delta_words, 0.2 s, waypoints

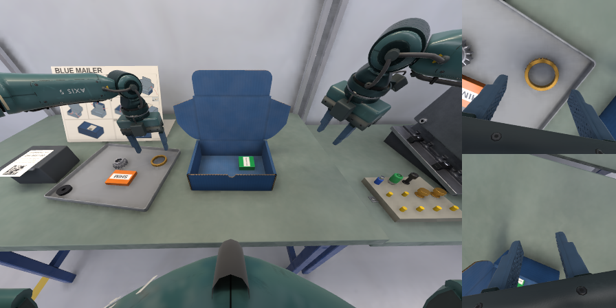R 270 235 352, 1 97 25, 50 21 -84, 43. L -273 336 416, 0 100 0, 98 0 18, 79. Base. Head 0 41. Camera 407, 0 66 75, 100 0 0

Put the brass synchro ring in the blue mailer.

R right 0 tipaway 0 L right 2 down 6 tipaway 0 B500500500 E500500
